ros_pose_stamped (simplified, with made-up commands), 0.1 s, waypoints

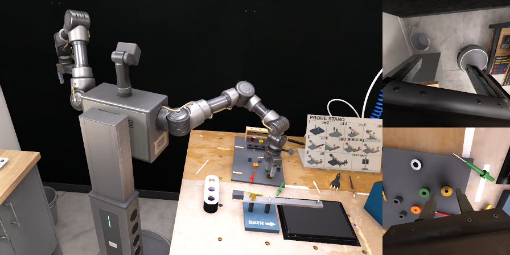R 351 -665 56, 1 0 -100, -84 -54 -1, 44. L 308 576 344, 0 0 -100, 0 -100 0, 110. Base. Camera -1000 -755 1083, 79 32 -51, 39 -92 2
right_pose: {position: {x: 0.3507, y: -0.6646, z: 0.0559}, orientation: {x: -0.878, y: 0.478, z: -0.002, w: 0.002}}
right_gripper: {position: 0.0437}
left_pose: {position: {x: 0.3084, y: 0.5761, z: 0.3441}, orientation: {x: 1.000, y: 0.000, z: 0.000, w: 0.000}}
left_gripper: {position: 0.1100}
base: {forward: 0.0000, left: 0.0000, turn_left: 0.000}

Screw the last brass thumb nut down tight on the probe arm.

right_pose: {position: {x: 0.3503, y: -0.6633, z: 0.0291}, orientation: {x: -0.875, y: 0.484, z: 0.001, w: 0.001}}
left_pose: {position: {x: 0.3084, y: 0.5762, z: 0.3439}, orientation: {x: 1.000, y: 0.000, z: 0.000, w: 0.000}}
base: {forward: 0.0001, left: 0.0000, turn_left: 0.000}
